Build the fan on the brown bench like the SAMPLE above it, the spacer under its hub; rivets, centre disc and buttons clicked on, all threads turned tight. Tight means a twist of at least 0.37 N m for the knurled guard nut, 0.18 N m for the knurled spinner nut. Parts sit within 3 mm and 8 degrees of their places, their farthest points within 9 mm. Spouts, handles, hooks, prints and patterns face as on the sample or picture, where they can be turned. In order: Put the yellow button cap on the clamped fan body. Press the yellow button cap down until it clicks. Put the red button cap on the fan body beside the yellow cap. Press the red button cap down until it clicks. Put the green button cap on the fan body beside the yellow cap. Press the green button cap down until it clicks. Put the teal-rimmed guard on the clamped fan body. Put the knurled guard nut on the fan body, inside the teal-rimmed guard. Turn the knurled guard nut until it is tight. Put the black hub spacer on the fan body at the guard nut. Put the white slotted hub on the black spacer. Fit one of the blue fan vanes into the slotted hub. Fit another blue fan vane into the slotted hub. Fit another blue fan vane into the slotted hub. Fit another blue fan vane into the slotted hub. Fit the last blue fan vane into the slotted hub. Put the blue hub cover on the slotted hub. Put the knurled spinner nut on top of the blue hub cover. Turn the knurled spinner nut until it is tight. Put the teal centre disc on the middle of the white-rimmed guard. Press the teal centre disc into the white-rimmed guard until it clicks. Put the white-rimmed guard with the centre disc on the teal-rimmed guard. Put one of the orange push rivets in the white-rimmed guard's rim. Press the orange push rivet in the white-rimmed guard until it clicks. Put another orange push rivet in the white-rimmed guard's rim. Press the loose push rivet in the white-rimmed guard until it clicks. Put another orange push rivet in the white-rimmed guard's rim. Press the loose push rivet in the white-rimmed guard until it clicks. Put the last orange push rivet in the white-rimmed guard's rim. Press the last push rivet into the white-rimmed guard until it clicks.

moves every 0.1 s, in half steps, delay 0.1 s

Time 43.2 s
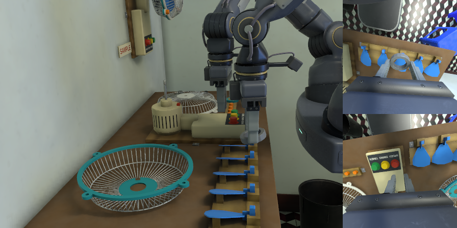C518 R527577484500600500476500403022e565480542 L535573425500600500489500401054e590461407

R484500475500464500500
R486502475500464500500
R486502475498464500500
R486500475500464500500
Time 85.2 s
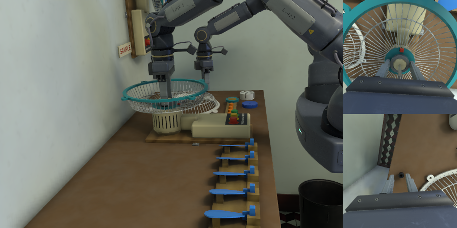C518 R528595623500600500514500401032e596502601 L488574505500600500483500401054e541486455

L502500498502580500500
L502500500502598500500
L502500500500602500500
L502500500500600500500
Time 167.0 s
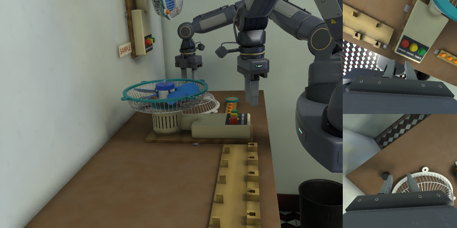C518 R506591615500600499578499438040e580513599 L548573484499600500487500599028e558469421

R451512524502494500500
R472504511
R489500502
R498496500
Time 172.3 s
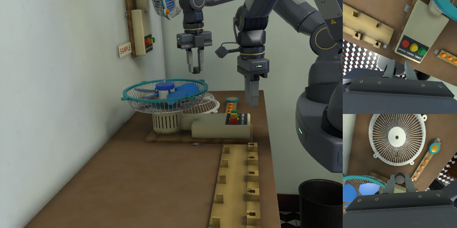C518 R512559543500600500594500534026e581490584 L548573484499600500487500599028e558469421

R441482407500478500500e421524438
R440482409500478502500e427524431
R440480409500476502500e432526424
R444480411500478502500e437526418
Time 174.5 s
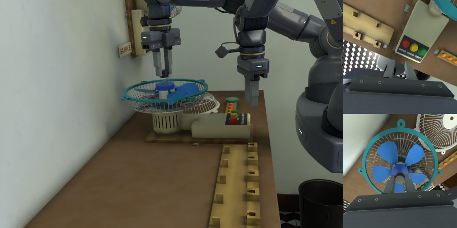C518 R487553505500600500578500562026e551501551 L548573484500600500487500599028e558469421

R502514500
R502514500
R502514500
R502510500
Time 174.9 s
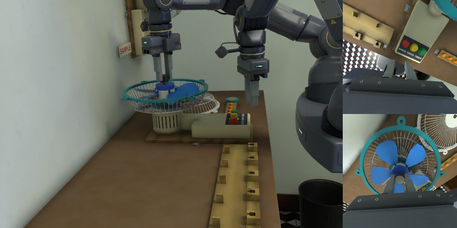C518 R487557505500600500578500562026e550502552 L548573484500600500487500599028e558469421

hold
hold
R502500500500544500500
R502500500498588500500e502496498
R502500500498602500500
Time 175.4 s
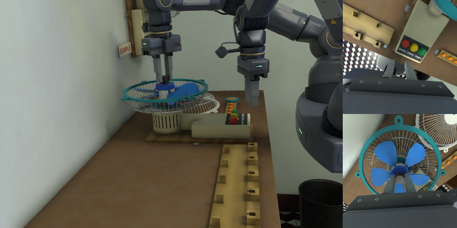C518 R487557505500600500586500551026e551502551 L548573484500600500487500599028e558469421

R502500500500602500500
R502500500500604500500
R504500501500606500500e503492494
R504500501500604500500
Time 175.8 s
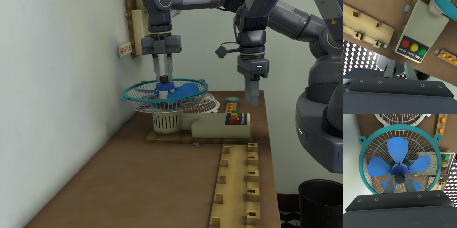C518 R487557505500600500597500475026e552499550 L548573484500600500487500599028e558469421

R504500501500604500500
R504500501500604500500
R504500501500604500500
R504500499500604500500e503492492
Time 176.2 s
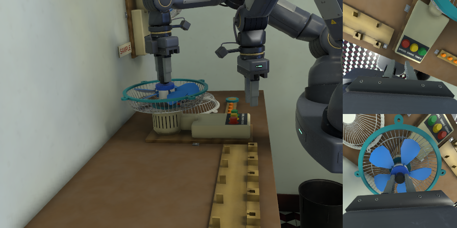C518 R487557505500600500551500414026e553496548 L548573484500600500487500599028e558469421

R504500499500604500500
R504500499500604500500
R504500501500602500500
R504500501500606500500e504492489
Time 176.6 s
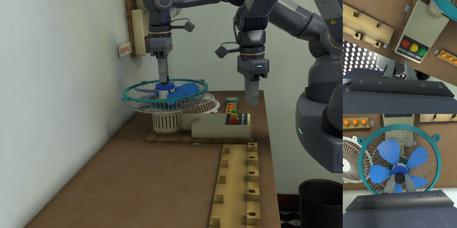C518 R487557505500600500475500403026e554494546 L548573484500600500487500599028e558469421

R504500501500604500500
R504500499500604500500
R504500499500604500500
R504500499500604500500e502492488
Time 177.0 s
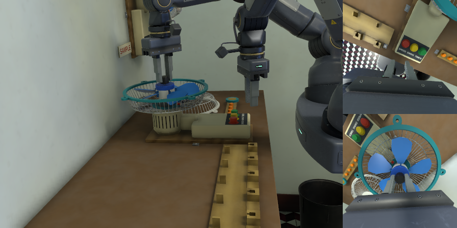C518 R487557506500600500413500451026e556491543 L548573484500600500487500599028e558469421

R504500499500602500500
R504500499500604500500
R504500499500596500500
R502500498500560500500
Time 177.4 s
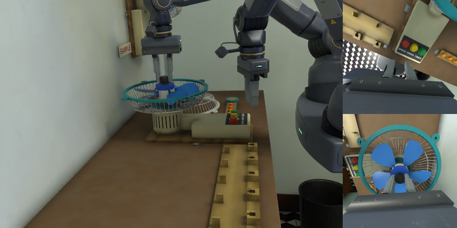C518 R487557506500600500404500527026e557489540 L548573484500600500487500599028e558469421

R502500500500520500500
hold
hold
R504500499500498500510
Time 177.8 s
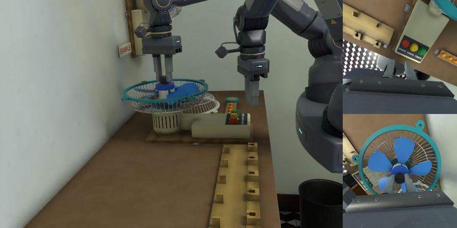C518 R487557506500600500415500553026e558488538 L548573484500600500487500599028e558469421

hold
hold
R502498500
R500496500500492500500
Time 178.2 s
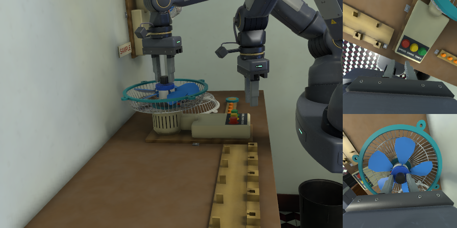C518 R487557505500600500415500552036e558488539 L548573484500600500487500599028e558469421

R502496500500454500500
R502498500500414500500e493512517
R502498500500396500500
R502498500500394500500
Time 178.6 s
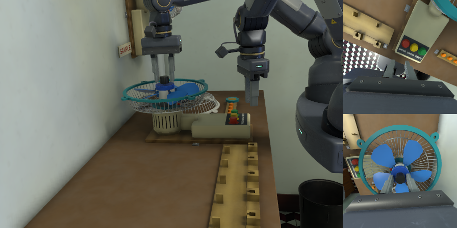C518 R487557505500600500401500511036e557489540 L548573484500600500487500599028e558469421

R502498500500394500500
R502500500500392500500e491518519
R502500500500392500500
R502498500500392500500
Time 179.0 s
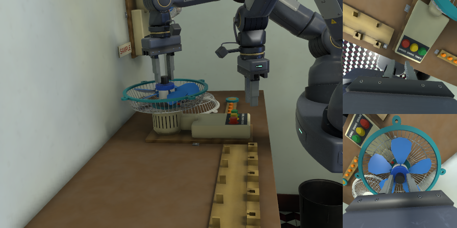C518 R487557505500600500424500435036e555491544 L548573484500600500487500599028e558469421

R502498500500394500500
R502498500500394500500
R502498500500394500500e492518513
R502500500500392500500
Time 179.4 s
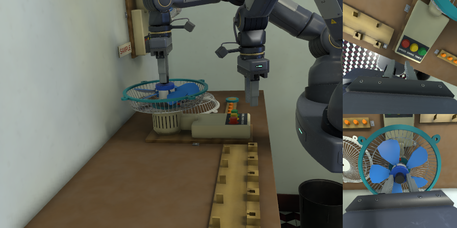C518 R487557505500600500495500400036e554494546 L548573484500600500487500599028e558469421

R502500500500392500500
R502498500500396500500
R502498500500392500500e492518511
R502498500500392500500
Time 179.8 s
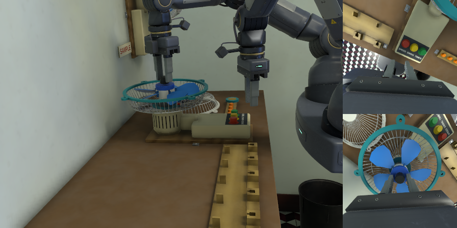C518 R487557505500600500576500435036e552498549 L548573484500600500487500599028e558469421

R504500501500392500500
R502500498500394502500
R502498498500392502500e492518509
R502498500502392500500
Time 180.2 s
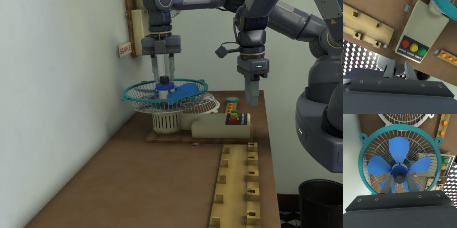C518 R487557505500600500599500511036e551501551 L548573484500600500487500599028e558469421

R502500500502392500500
R502498500500394500500
R502498500500392500500e493518507
R502498500500392500500
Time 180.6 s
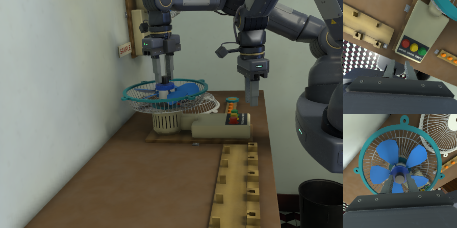C518 R487557506500600500568500573036e550503552 L548573484500600500487500599028e558469421

R502500500500392500500
R502498500500402500500
R504498499500438500500
hold
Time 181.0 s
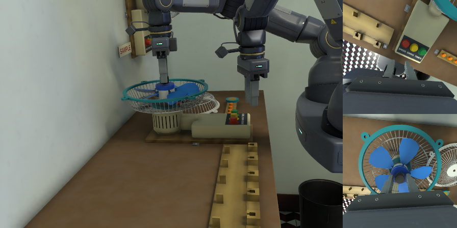C518 R487557505500600500497500600036e549505553 L548573484500600500487500599028e558469421

hold
R500500500500500500483
hold
R502498500
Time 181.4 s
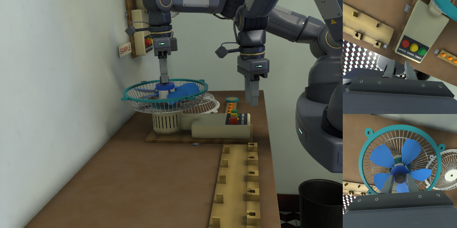C518 R487557505500600500495500600036e549506553 L548573484500600500487500599028e558469421

hold
hold
hold
R502498500500508500500
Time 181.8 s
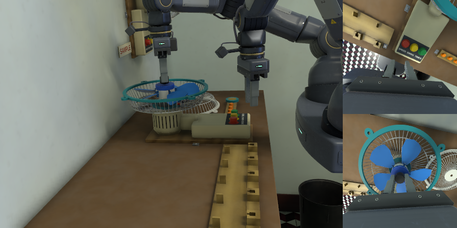C518 R487557505500600500495500600026e549505553 L548573484500600500487500599028e558469421

R502500500500544500492e500502500
R502500500500582502500
R502500500500598500500
R502500500500604500500e503494494
